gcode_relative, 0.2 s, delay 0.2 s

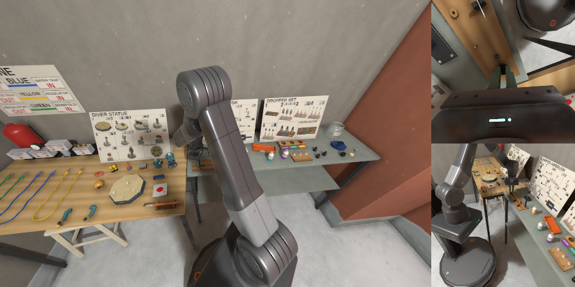R 269 454 29, 0 -1 -100, -92 -38 0, 11. Base. Head 36 42. Camera -103 52 681, 60 44 -67, 59 -80 0

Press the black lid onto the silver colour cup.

G91 G1 X7.5 Y1.2 Z25.3 A0.0 B0.0 C0.0 S0.0
